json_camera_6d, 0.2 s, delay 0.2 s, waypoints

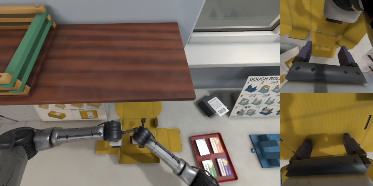R 7 288 786, 0 45 89, 100 -4 2, 93. L -116 243 701, 0 46 89, 4 89 -45, 77. Base. Head 0 63. Camera 846, 0 -45 -89
{"right": {"position": [0.007, 0.288, 0.786], "rotation": [-0.040, -0.891, 0.453, 0.999, -0.035, 0.019], "gripper": 0.093}, "left": {"position": [-0.116, 0.243, 0.701], "rotation": [0.999, -0.035, 0.022, 0.042, 0.890, -0.455], "gripper": 0.077}, "base": [0.000, 0.000, 0.000], "head": [0.001, 1.099]}

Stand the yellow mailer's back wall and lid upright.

{"right": {"position": [0.007, 0.295, 0.795], "rotation": [-0.045, -0.891, 0.452, 0.999, -0.039, 0.022], "gripper": 0.093}, "left": {"position": [-0.123, 0.190, 0.728], "rotation": [0.999, -0.035, 0.024, 0.042, 0.888, -0.457], "gripper": 0.077}, "base": [0.000, 0.000, 0.000], "head": [-0.008, 1.099]}
